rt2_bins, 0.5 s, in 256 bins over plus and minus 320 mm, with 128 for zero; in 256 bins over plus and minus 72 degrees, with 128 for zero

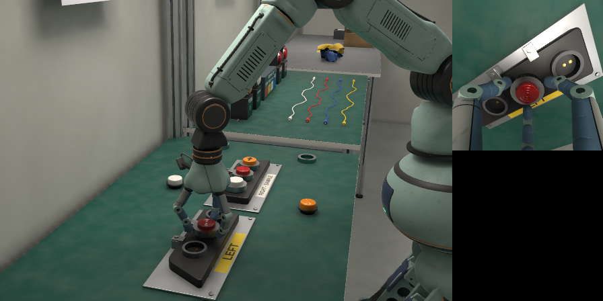R 448 315 850, 0 0 -100, -89 -46 0, 62, tips 0 -39 146, 34 20 147, -34 19 146. Base. Camera 160 1222 1368, 25 -91 -34, -96 -27 1

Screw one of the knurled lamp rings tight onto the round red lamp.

0 128 128 128 128 128 128 155 128 128 128 127 127 128 131 126 128 128 128 128
